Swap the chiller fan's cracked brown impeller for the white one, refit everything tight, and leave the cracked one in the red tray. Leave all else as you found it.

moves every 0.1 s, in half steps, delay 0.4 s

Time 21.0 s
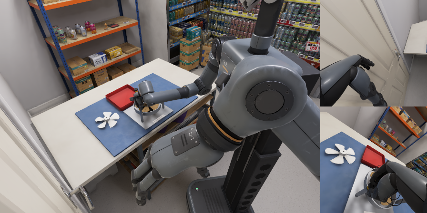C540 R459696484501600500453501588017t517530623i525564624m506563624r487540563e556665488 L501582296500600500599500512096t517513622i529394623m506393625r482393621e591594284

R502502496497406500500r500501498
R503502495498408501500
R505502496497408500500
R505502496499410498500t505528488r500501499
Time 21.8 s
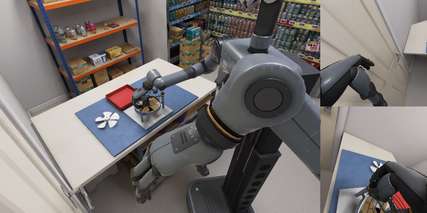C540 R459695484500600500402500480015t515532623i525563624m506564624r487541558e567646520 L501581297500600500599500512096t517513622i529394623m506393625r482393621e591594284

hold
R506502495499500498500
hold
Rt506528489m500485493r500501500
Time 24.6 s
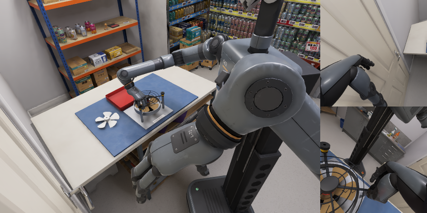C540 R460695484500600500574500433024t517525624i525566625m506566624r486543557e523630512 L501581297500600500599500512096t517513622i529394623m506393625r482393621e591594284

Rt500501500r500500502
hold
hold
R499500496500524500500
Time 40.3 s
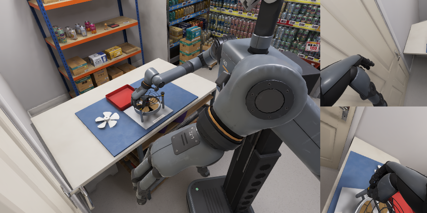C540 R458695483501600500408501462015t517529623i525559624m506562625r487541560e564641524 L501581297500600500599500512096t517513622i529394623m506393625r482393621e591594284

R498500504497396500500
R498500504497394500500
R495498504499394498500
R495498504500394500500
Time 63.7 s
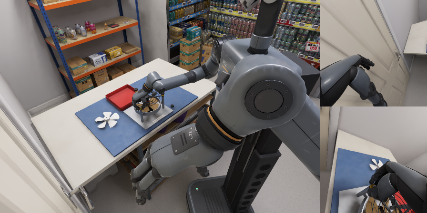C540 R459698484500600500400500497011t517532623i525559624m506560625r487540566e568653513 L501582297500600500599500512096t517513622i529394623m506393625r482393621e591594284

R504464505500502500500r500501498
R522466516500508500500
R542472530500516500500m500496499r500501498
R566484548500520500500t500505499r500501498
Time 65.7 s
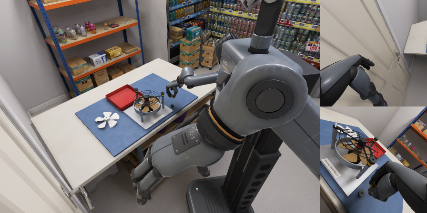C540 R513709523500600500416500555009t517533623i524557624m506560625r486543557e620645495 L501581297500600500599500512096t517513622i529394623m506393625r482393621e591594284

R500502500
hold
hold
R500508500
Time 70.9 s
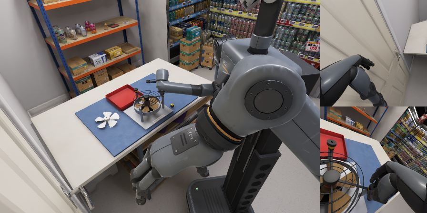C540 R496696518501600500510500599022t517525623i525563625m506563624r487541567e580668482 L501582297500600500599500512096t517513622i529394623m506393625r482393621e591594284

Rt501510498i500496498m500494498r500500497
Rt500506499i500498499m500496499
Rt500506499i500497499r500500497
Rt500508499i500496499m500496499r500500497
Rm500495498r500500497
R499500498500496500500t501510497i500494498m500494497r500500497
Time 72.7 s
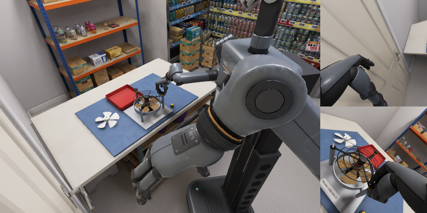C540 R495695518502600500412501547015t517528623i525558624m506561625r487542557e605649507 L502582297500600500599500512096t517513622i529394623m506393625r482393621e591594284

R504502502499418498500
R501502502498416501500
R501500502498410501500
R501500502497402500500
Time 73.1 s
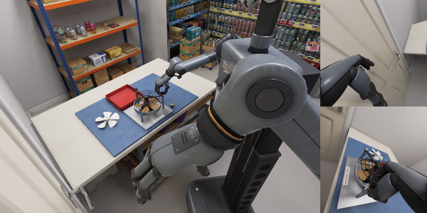C540 R495695518500600500403500474014t516529623i524558624m506561625r486543556e602621529 L502581297499600500599500512096t517513622i529394623m506393625r482393621e591594284

R500500503497394500500
R500500503498390501500
R498498501500388500500
R498498501500390500500e407512491
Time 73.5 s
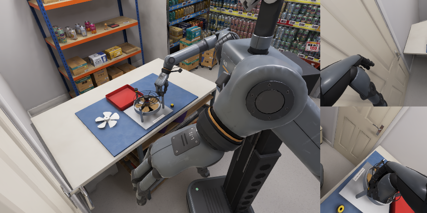C540 R495695517500600501438501422014t517528623i524557624m506561624r486543556e589613536 L502582296499600500599500512096t517513622i529394623m506393625r482393621e591594284

R498498501500390500500
R498498501500402500500
R497498500500420497500t502528489i499487495m500486493
R499498498502448499500t501514496i500494498m500493497
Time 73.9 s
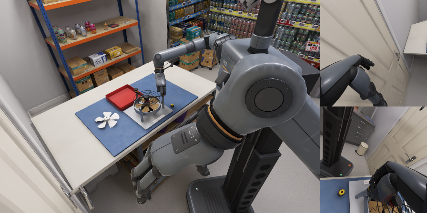C540 R496695518500600500513500401014t517528623i524558624m506560624r486543556e571618537 L501581297499600500599501512096t517513622i529394623m506393625r482393621e591594284

Rt500499500i500500499m500499500
R499498496500494500500i500501500m500501500
Rt500499500i500501500m500502500
R499500498t499499500i500502500m500503500
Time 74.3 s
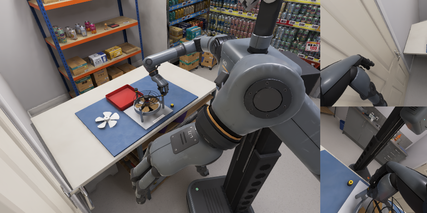C540 R496695518500600500575499434014t517528623i524558624m506560624r486543556e557620534 L501581297500600500599500512096t517513622i529394623m506393625r482393621e591594284

Rt499498500i500503500m500503500
Rt499495500i501510500m500507500r500499504
Rt499495499r500497506
Rt499498500m500505500r500498508
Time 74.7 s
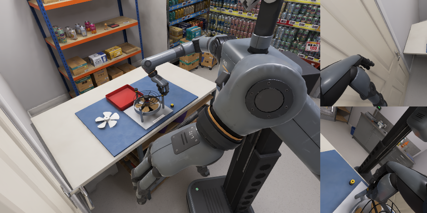C540 R496695518500600500581499442019t518525624i525560624m506562625r486543556e556620534 L502581297500600500599500512096t517513622i529394623m506393625r482393621e591594284

Rt500502500
Rt500503500r500500504
hold
hold
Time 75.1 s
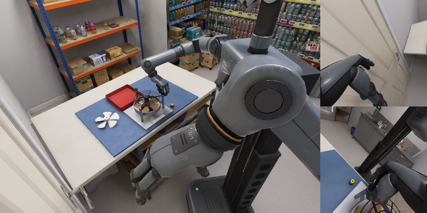C540 R495695517501600500581499442028t517522624i525566624m506567625r487542558e556620534 L501582297500600500599500512096t517513622i529394623m506393625r482393621e591594284

R499500498500526500500r500500501
R499500498500554500500
R500500500500582500500
R500500500502600499500
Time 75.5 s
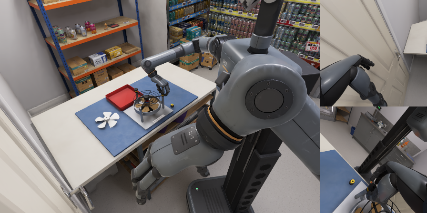C540 R496695517501600500581499442031t517523623i526570624m506570625r487540566e556621534 L501581297500600500599500512096t517513622i529394623m506393625r482393621e591594284

R500500497502608499500e575476516
R500500497500610500500
R499500496500612500500
R499500498500610500500
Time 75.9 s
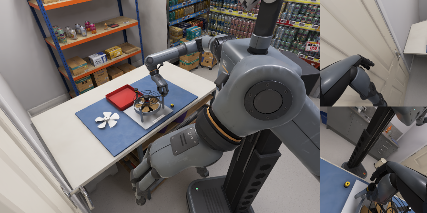C540 R495695517501600500555500416031t517523623i526570624m506570625r487540567e561620535 L501582297500600500599500512096t517513622i529394623m506393625r482393621e591594284

R500500500501602502500
R500502500503592500500
R499502498502586499500e554482492
R497500497500582500500e561524479
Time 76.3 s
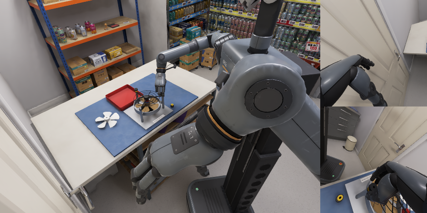C540 R495695518501600500466501406031t517523623i526570624m506570625r487540567e578615537 L501581297500600500599500512096t517513622i529394623m506393625r482393621e591594284

R497500497500580503500e572566461
R497498497503582503500
R496496498503586503500
R494496500501594502500
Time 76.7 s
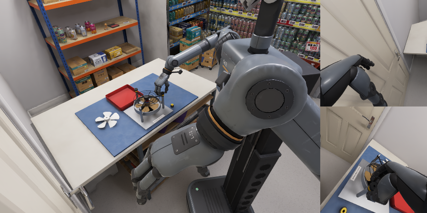C540 R495695518502600500414502449031t517523623i526570624m506570625r487540567e592609536 L501581297500600500599500512096t517513622i529394623m506393625r482393621e591594284

R494500500503604500500
R494500500504608499500
R494498500502610499500
R496498501502610499500
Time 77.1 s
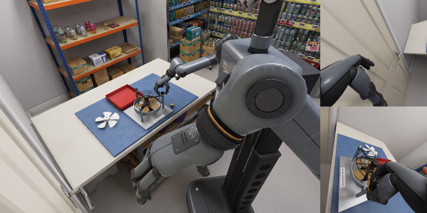C540 R495695518501600499400501501031t517523623i526570624m506570625r487540567e606628524 L502581297500600500599500512096t517513622i529394623m506393625r482393621e591594284

R498498501503612497500
R500498500503604497500t500504500i500496500m500496500e407554430
R499498498502584499500m500495500
R499498498502558499500t500504500i500496500m500495500
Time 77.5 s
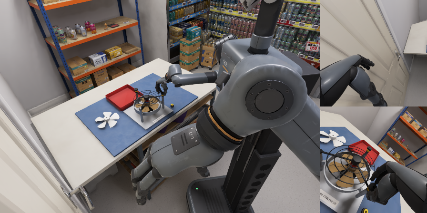C540 R495695519500600499438501579031t517523623i526570624m506570625r487540567e602653502 L501582297500600500599500512096t517513622i529394623m506393625r482393621e591594284

R500500497502528499500t500504500i500496500m500495500
Rt500504500i500496500m500495500
Rt500499500i500496500m500499500
R500500500500490500500i500496500
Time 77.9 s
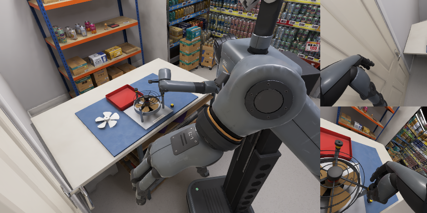C540 R495695519500600499503501600025t517526623i525567624m506567625r487540567e584666487 L501582297500600500599500512096t517513622i529394623m506393625r482393621e591594284

R500500500500468500500i500496500m500500499
R499500498500440500500i500495500
R500500497500414500500i500495500e579462563
R503500497500396500500t500506499i500498499m500498499
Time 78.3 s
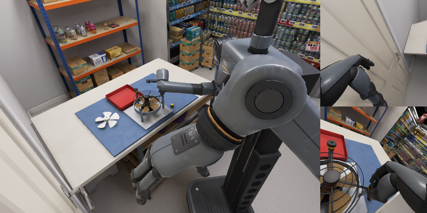C540 R495695518500600500509500600020t517527624i525562625m506564625r487540567e580667485 L501582297500600500599500512096t517513622i529394623m506393625r482393621e591594284

R503500497498390501500t500513497i500496498m500494498r500500497
R503498497498388501500t501519495i499493497m500492497e571412587
R503498497498388501500t501518495i499492497m500492497r500500497
R502498499498392501500t500517495i499491497m500492497r500500497
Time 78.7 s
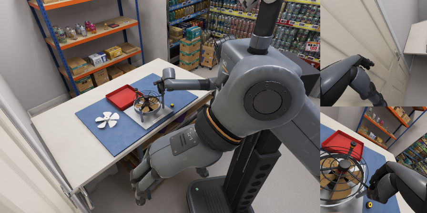C540 R495695518501600500460500592019t517526624i525559625m506564624r487540567e591662493 L501582296500600500599500512096t517513622i529394623m506393625r482393621e591594284

R502500499497398503500r500500497e491368609
R503500500497402503500r500500497
R501500502497412500500r500500497e439364585
R500500503499420498500e439416551
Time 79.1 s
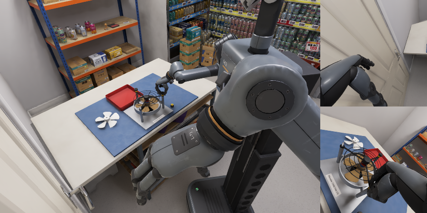C540 R495695518501600501405501532015t518529623i525559624m506563624r487540563e606645511 L501582296500600500599500512096t517513622i529394623m506393625r482393621e591594284

R500500503498422501500r500501497
R500500503498416501500
R498498501498410501500
R498498501498402501500r500501499
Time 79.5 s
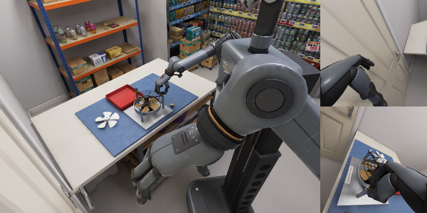C540 R495695518501600500407501464015t518529623i525558624m506563624r487540560e600616532 L502581297499600500599500512096t517513622i529394623m506393625r482393621e591594284

R497498503498394501500
R497498503497388500500
R497496503497386500500
R496496501498388501500e404510491
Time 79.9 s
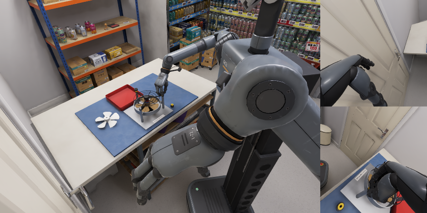C540 R496695518500600501446501416015t518529623i525558624m506562624r487541557e588613537 L502581297499600500599500512096t517513622i529394623m506393625r482393621e591594284

R496498501500388500500e413500489
R497496500500402500500
R496496498500424500500t499515495i499492497r500501500
R497496497500454500500t499507498i500497499m500497499
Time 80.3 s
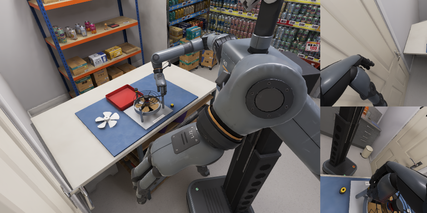C540 R496695518500600500525500403015t518529623i525558624m506562624r487542557e570618537 L501581297499600500599500512096t517513622i529394623m506393625r482393621e591594284

R497496497500480500500t500499500i500501500m500501500r500499500
Rt500499500r500499500
Rt500499500i500501500m500502500
R499498496t500498500i500502500m500502500
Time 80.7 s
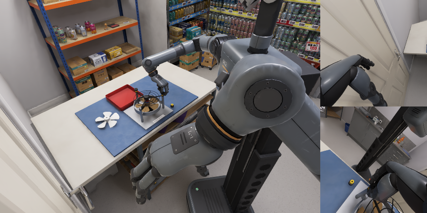C540 R496695518500600500578500437015t518529623i525558624m506562624r486543557e557619535 L501581297500600500599500512096t517513622i529394623m506393625r482393621e591594284

Rt500497500i500504500m500504500
Rt499495500i501511500m500505500r500499504
Rt498495500i501509500r500498506
Rt499499500i500505500r500499508
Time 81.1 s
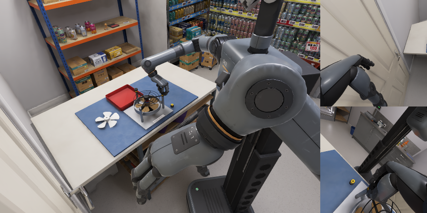C540 R495695518500600500581500441020t518526623i525561625m506564624r487542557e555619534 L501581297500600500599500512096t517513622i529394623m506393625r482393621e591594284

Rt499501500
Rt500502500r500500504
Rm500501500
Rt500501500
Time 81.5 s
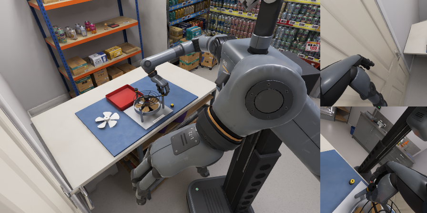C540 R495695517500600500581500441032t517521623i526570625m506569624r487540561e555619534 L501582297500600500599500512096t517513622i529394623m506393625r482393621e591594284

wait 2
R500500500500518500500
R499500498500542500500
R500500500500570500500
R502500499500596500500
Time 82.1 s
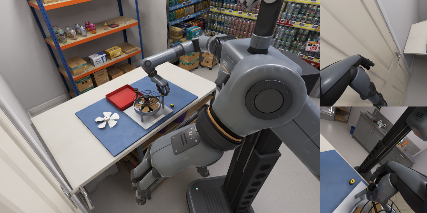C540 R495695517500600500581500441031t517523623i526570625m506570624r487540566e555619534 L501582297500600500599500512096t517513622i529394623m506393625r482393621e591594284

R500500497500608500500e571472517
R500500497500610500500
R500500497500610500500
R500500497499610498500
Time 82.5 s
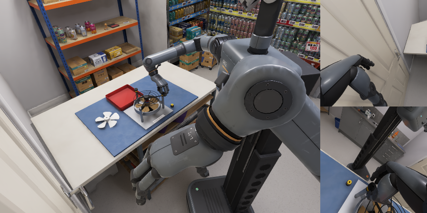C540 R495695517500600500559500420031t517523623i526570625m506571624r487540566e560618535 L501582297500600500599500512096t517513622i529394623m506393625r482393621e591594284

R500500497500604500500
R500502500502592499500
R501504502502586499500
R500502500501576502500e543482494
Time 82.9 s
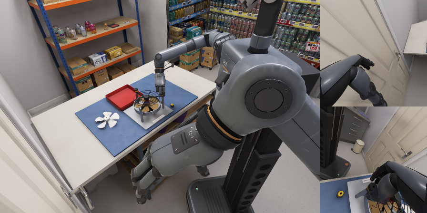C540 R495695518501600501482501402031t517523623i526570625m506571624r487540566e576612538 L501581297500600500599500512096t517513622i529394623m506393625r482393621e591594284

R499500496500568503500e556532482
R498498494500568503500
R497498497501574502500e575620443
R497500500503584500500
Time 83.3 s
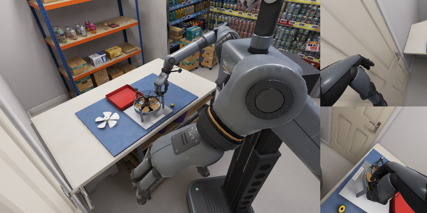C540 R495695518502600500421502438031t517523623i526570625m506571624r487540566e588603538 L502581297500600500599500512096t517513622i529394623m506393625r482393621e591594284

R494500500503594500500
R494498500503602500500
R494498500503610500500
R497498500502610499500
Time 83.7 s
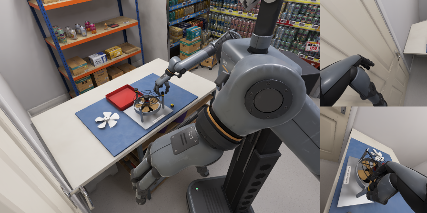C540 R495695518501600499401501486031t517523623i526570625m506571624r487540566e602618531 L501582297500600500599500512096t517513622i529394623m506393625r482393621e591594284

R498500501502610499500e429588419
R498500501503610497500
R498500501503602497500t500505500i499495500m500496500
R499500498502582499500t499500500
